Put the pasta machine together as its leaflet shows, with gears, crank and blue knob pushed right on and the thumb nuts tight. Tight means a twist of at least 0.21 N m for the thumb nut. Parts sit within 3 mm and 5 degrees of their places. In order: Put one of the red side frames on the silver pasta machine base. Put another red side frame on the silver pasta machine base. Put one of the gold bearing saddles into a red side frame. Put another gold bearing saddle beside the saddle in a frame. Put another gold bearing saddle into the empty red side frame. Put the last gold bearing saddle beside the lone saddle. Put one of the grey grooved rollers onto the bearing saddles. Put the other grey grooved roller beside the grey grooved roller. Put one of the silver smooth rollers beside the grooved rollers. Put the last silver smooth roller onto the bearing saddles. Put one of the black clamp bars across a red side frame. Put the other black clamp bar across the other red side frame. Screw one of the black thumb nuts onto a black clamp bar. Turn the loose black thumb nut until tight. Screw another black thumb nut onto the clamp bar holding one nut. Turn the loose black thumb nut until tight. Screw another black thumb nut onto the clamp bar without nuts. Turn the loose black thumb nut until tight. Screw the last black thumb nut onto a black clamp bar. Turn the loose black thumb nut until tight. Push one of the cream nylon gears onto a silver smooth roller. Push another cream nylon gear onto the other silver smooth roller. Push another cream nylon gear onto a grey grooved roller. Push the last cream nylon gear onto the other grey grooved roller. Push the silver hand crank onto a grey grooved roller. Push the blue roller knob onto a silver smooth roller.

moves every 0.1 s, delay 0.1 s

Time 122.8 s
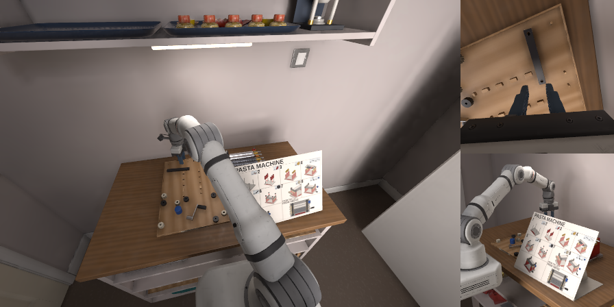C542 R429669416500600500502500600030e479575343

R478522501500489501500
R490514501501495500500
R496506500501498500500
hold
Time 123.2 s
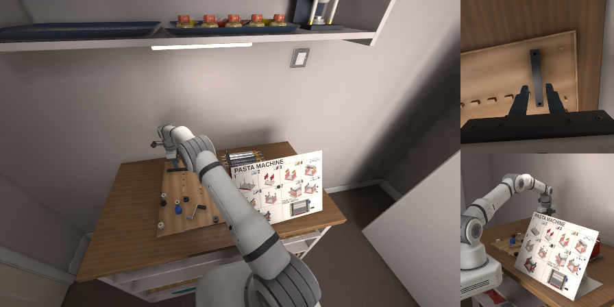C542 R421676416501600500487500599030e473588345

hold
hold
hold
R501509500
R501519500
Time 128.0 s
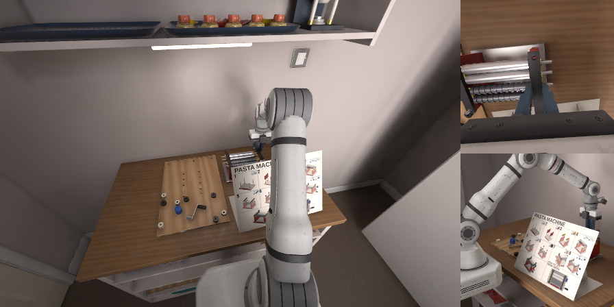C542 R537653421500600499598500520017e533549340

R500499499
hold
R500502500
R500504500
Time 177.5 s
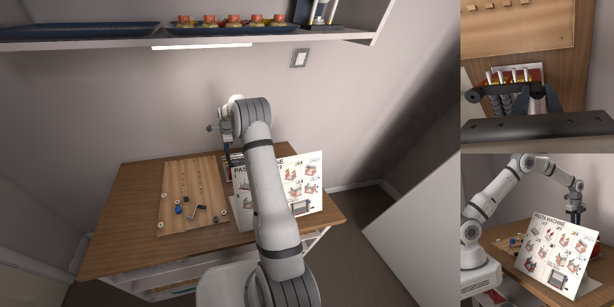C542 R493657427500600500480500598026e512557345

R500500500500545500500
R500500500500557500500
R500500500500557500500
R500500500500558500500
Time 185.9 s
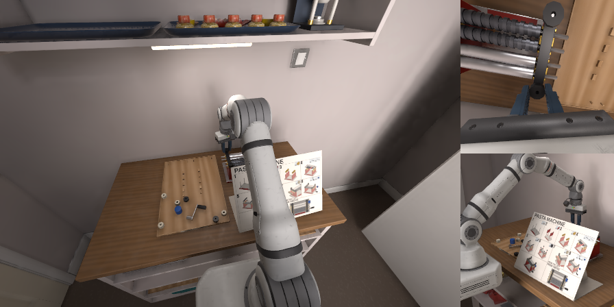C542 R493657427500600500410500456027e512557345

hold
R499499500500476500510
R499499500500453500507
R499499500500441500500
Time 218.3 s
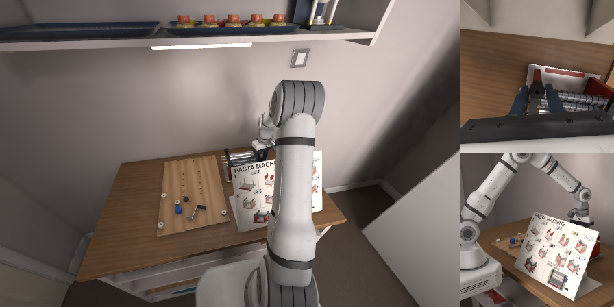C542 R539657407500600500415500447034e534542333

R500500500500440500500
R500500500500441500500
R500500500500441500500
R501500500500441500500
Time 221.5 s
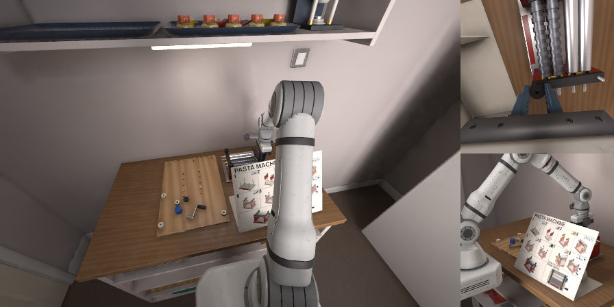C542 R539657407500600499497501600025e534542333

R499499500501559500500
R499499500500559500500
R499499500501559500500
R499499500501560500500
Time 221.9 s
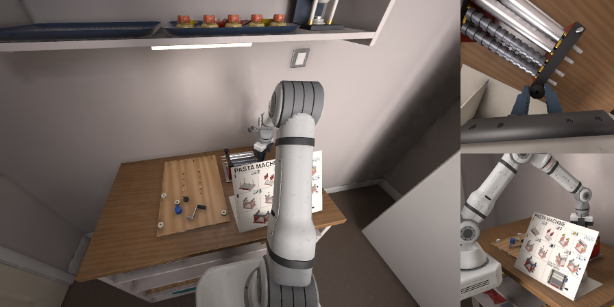C542 R539657407500600499579500562025e534542333

R499499500500560500500
R499499500500560500500
R499499500501559500500
R499499500501559500500
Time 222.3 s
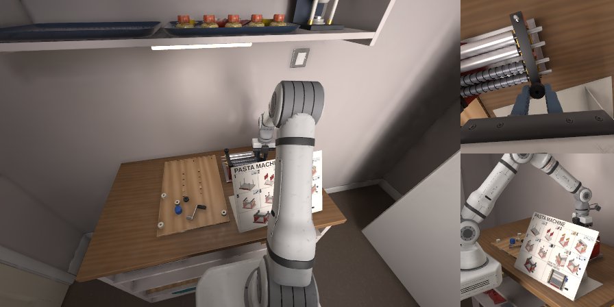C542 R539657407500600499600500493025e534542333

R499499500500559500500
R499499500500560500500
R499499500500560500500
R499499500500560500500
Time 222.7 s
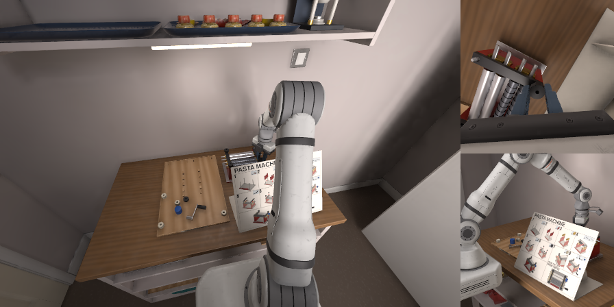C542 R539657407500600500562500422025e534542333

R499499500500559500500
R499499500500559500500
R499499500500559500500
R499499500500560500500
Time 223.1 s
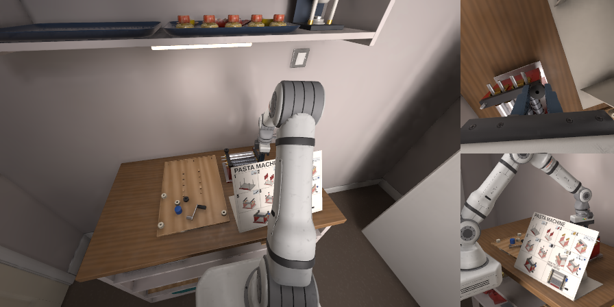C542 R539657407500600500474500403025e534542333

R499499500500560500500
R499499500500560500500
R499499500500559500500
R499499500500555500500
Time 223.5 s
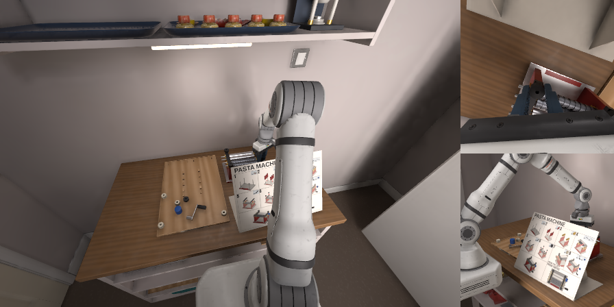C542 R539657407500600500411500455025e534542333

R499499500500536500500
R499498500500515500500
R499498500500503500500
hold
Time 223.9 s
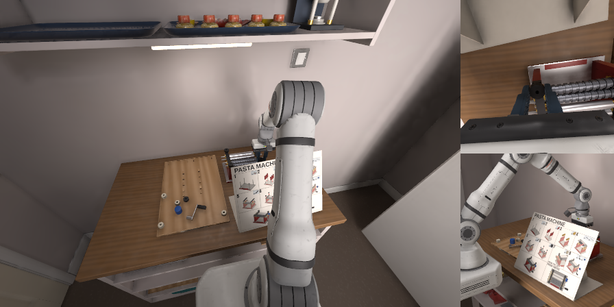C542 R539657407500600500401500485025e534542333

hold
R499498500500478500510
R499498500500456500508
R499498500500445500500
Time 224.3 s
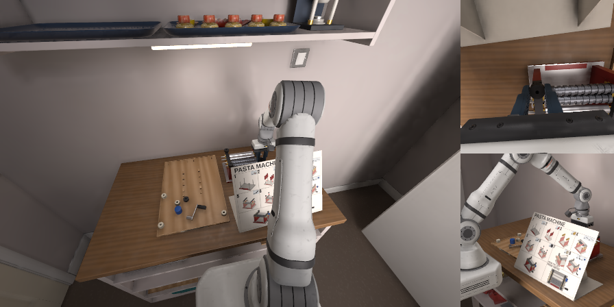C542 R539657407500600500405500468025e534542333

R499499500500444500500
R500500500500444500500
R501500500500444500500
R500500499500444500500
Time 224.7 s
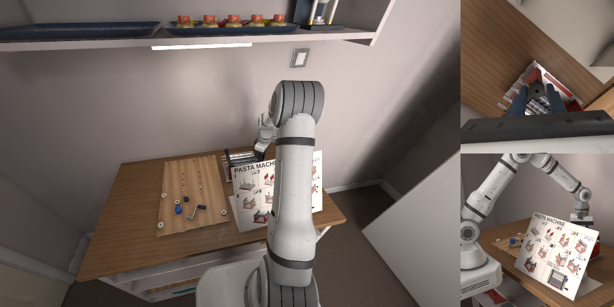C542 R539657407500600500455500411033e534542333

R500500499500444500500
R500500500500445500500
R500500500500445500500
R500500500500445500500
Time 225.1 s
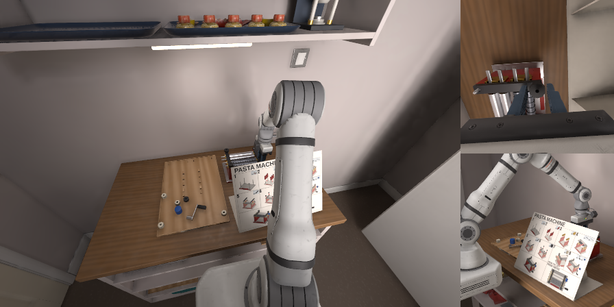C542 R539657407500600500531500405033e534542333

R500500500500444500500
R500499500500444500500
R500500500500444500500
R500500500500445500500
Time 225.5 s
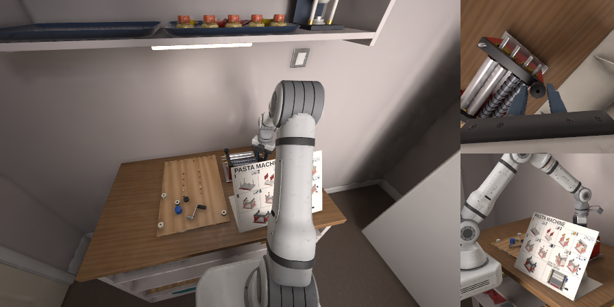C542 R539657407500600500593500463033e534542333

R500500500500445499500
R500499500500445499500
R500499499500444500500
R500500499500444500500
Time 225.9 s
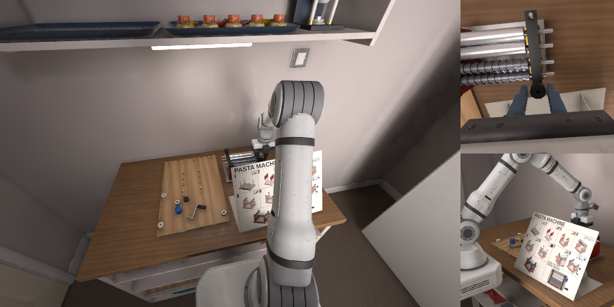C542 R539657407500600500595500530033e534542333

R501500500500445500500
R500500500500445500500
R500500500500445500500
R500500500500444500500
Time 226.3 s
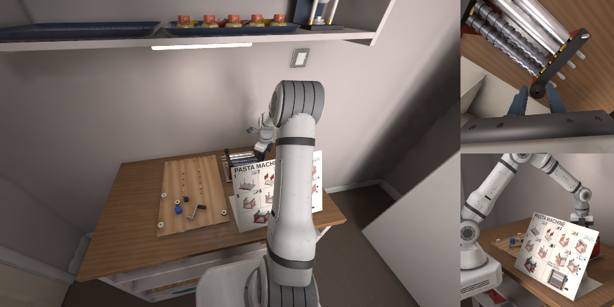C542 R539657407500600500547500588033e534542333

R500499500500444500500
R500499500500444500500
R500500500500445500500
R500500500500445500500
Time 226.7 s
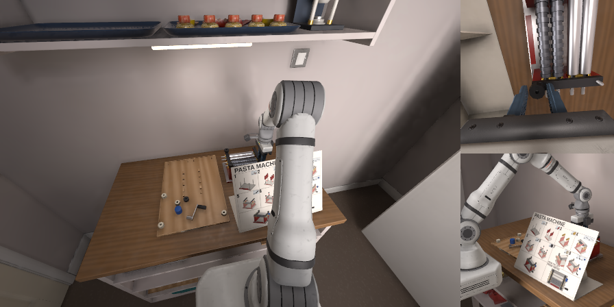C542 R539657407500600500471500596033e534542333

R500500500500445500500
R500499499500444500500
R500499499500452500467
R500500500500489500500
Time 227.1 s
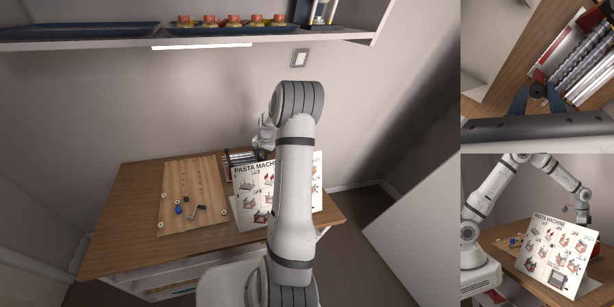C542 R539657407500600499412500548033e534542333

R500500500500530500500
R500500500500554500500
R499500500501560500500
R500500500501560500500
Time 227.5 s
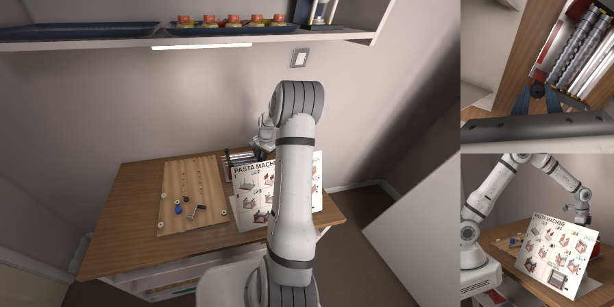C542 R539657407500600499438501579025e534542333

R500500500500560500500
R500500500500559500500
R500500500500559500500
R500500500500559500500
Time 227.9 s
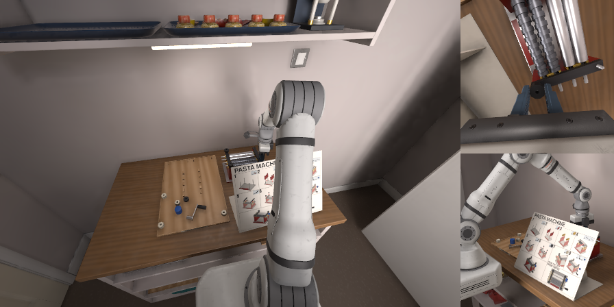C542 R539657407500600500517500599025e534542333

R500500500500560500500
R500500499500560500500
R500500499500560500500
R500500499500559500500
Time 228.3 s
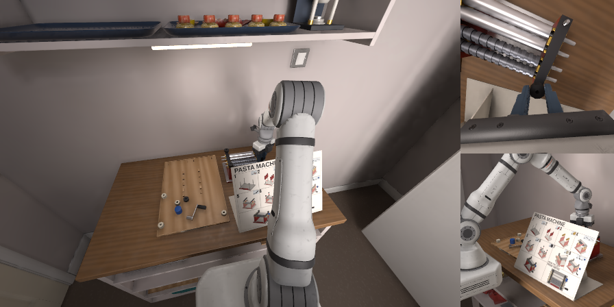C542 R539657407500600500590500545025e534542333

R499500499500559500500
R499500499500559500500
R499500499500560500500
R499500499500560500500
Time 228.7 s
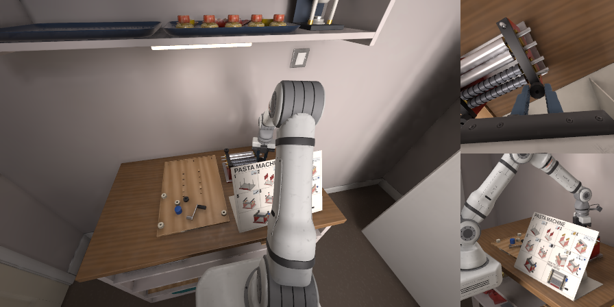C542 R539657407500600500597500474025e534542333

R499500499500559500500
R499500499500559500500
R499500499500559500500
R499500499500560500500
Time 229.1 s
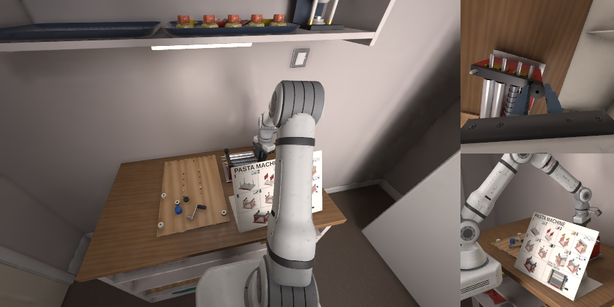C542 R539657407500600500546500411025e534542333

R499500500500560500500
R498499500500559500500
R498499500500559500500
R498499500501559500500
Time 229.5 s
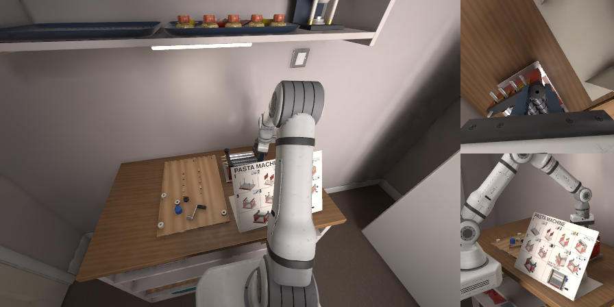C542 R539657407500600499465499406025e534542333

R499499500501560500500
R499499500500560500500
R499499500500556500500
R499499500500536500500
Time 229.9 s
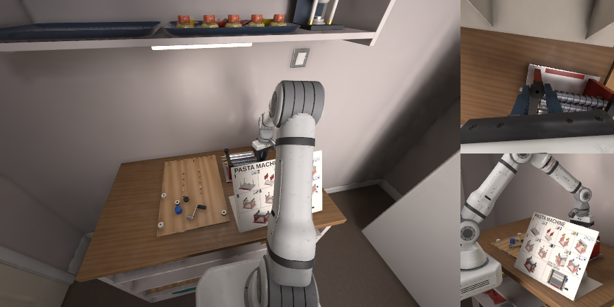C542 R539657407500600499404500472025e534542333

R499499500500515500500
hold
hold
R499499500500476500510
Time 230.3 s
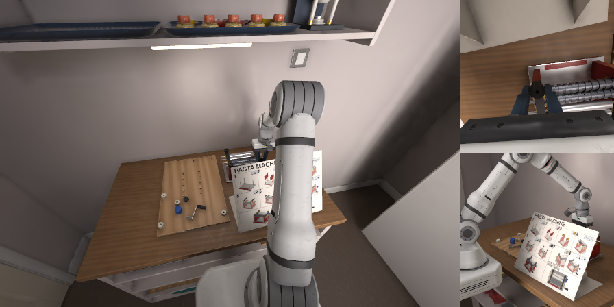C542 R539657407500600499401500485025e534542333

R499499500500453500508
R499499500500441500500
R499499500500440500500
R500500500500440500500
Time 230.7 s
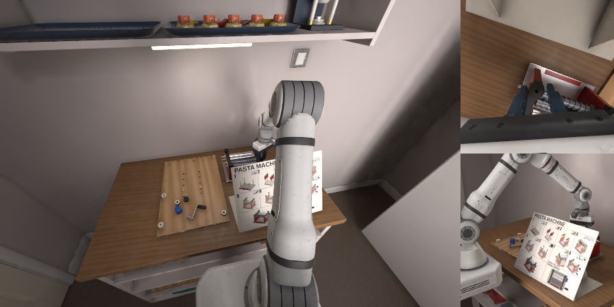C542 R539657407500600499436500423033e534542333

R500500500500440500500
R500500500500440500500
R500500500500441500500
R500500500500441500500
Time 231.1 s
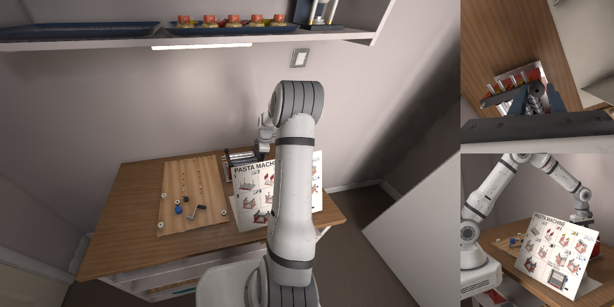C542 R539657407500600500504500400033e534542333

R500500500500441500500
R500500500500440500500
R500499500500440500500
R501499500500441500500
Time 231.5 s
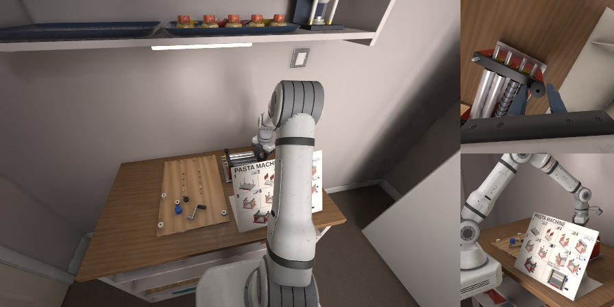C542 R539657407500600500583500444033e534542333

R500500499500441500500
R500500499500441500500
R500500500500440500500
R500500500500441500500
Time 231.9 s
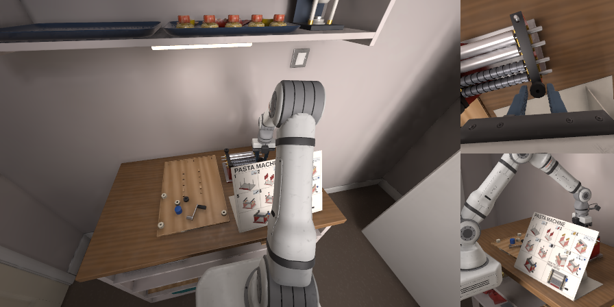C542 R539657407500600500597500523033e534542333

R500500500500441500500
R500500500500441500500
R500499500500440499500
R500500500500440499500
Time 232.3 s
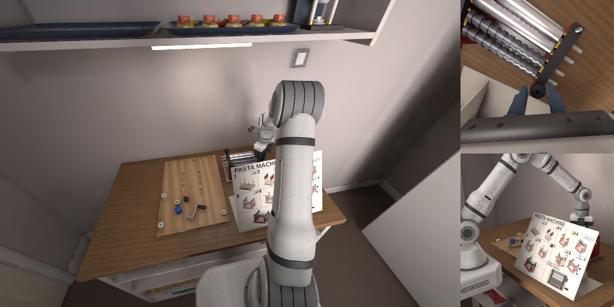C542 R539657407499600500557500582033e534542333

R500500500500441500500
R500500500500441500500
R501499500500441500500
R500499499500440500500
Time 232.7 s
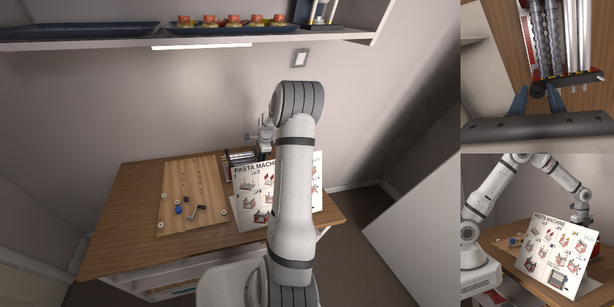C542 R539657407500600500478500598033e534542333

R500500499500441500500
R500500500500441500500
R500500500500448500467
R500500500500486500500
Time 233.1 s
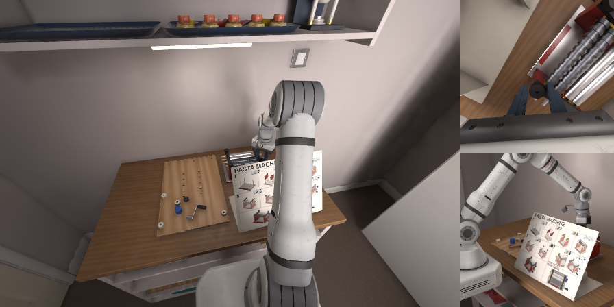C542 R539657407500600500413500550033e534542333

R500500500500529500500
R499500500500554500500
R499499500500560500500
R499499500500560500500
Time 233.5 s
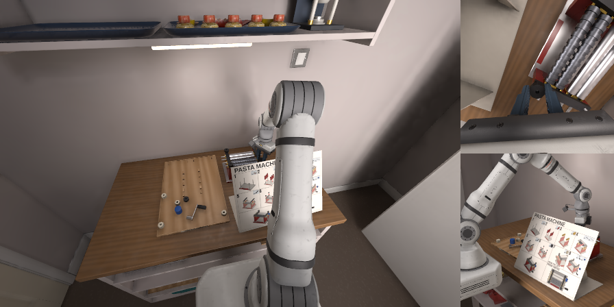C542 R539657407500600500438500578026e534542333

R500499500500560500500
R500499500500560500500
R500499500500560500500
R500499500500559500500
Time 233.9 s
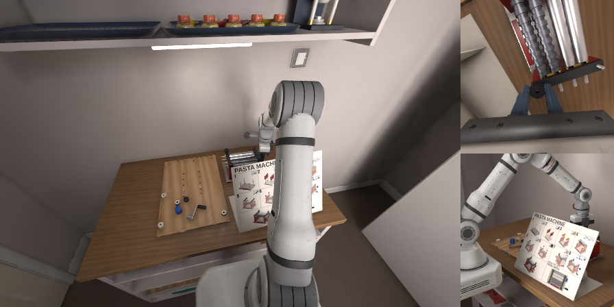C542 R539657407500600499517501599026e534542333

R500499500500559500500
R500499500500559500500
R500499499500560500500
R499499499500560500500
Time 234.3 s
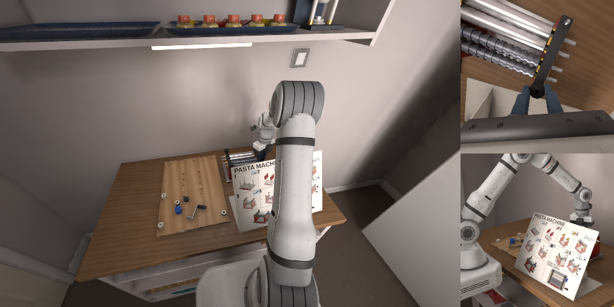C542 R539657407500600499584501554026e534542333

R499499499500559500500
R499499499500559500500
R499499499500559500500
R499499499500560500500
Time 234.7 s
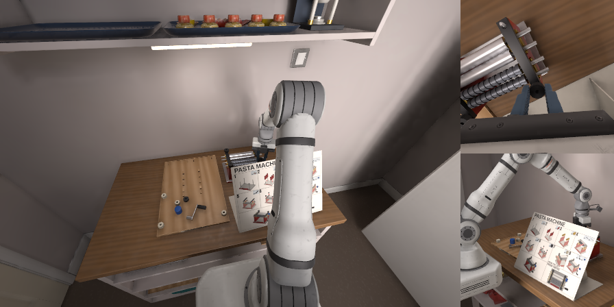C542 R539657407500600500597500474026e534542333

R499499499500560500500
R499499499500559500500
R499499499500559500500
R499499499500559500500
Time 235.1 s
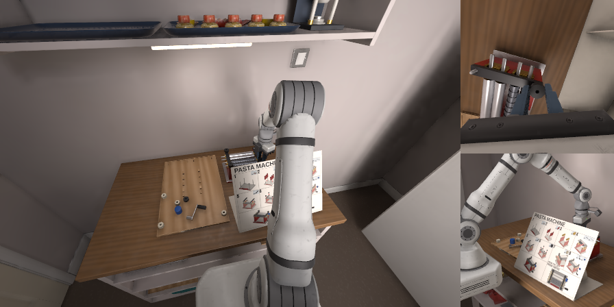C542 R539657407500600500546500411026e534542333

R499499500500560501500
R499499500500560501500
R499499500500559500500
R499499500500559500500
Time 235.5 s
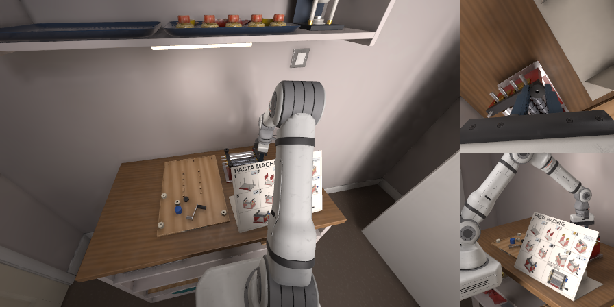C542 R539657407500600500465500406025e534542333

R499499500500559500500
R499499500500560500500
R499499500500556500500
R499499500500536500500
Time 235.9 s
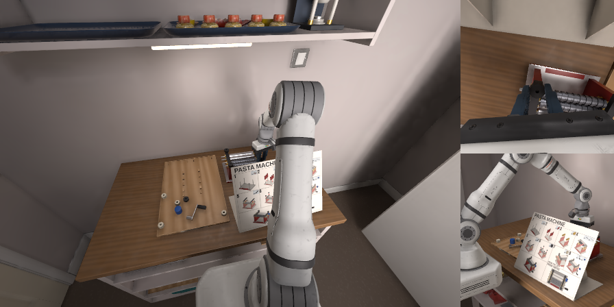C542 R539657407500600499407500463025e534542333

R499499500500515500500
hold
hold
R500500500500500500500
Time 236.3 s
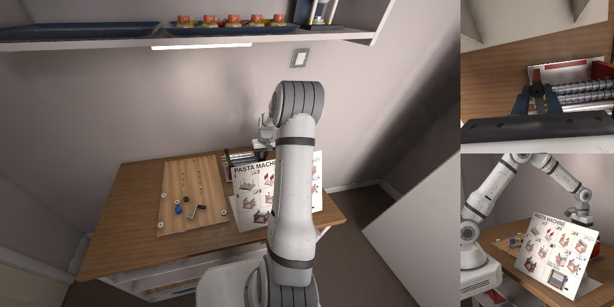C542 R539657407500600499401500485025e534542333

hold
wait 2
R499499500500476500510
R499499500500453500508
R499499500501441500500
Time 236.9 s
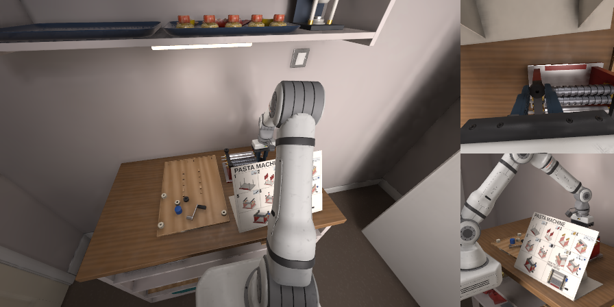C542 R539657407500600499410499456033e534542333

R500499499500441500500
R500499499500441500500
R500500500500440500500
R500500500500440500500
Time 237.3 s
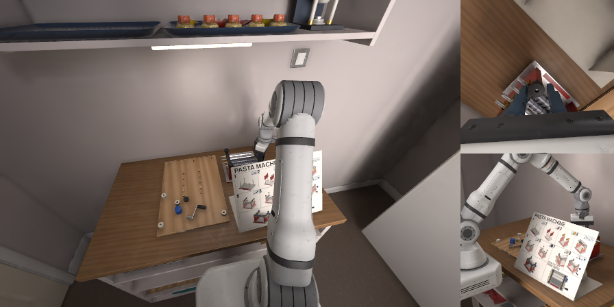C542 R539657407500600500462500407033e534542333

R500500500500441500500
R500500500500441500500
R500500500500441500500
R500500500500441500500
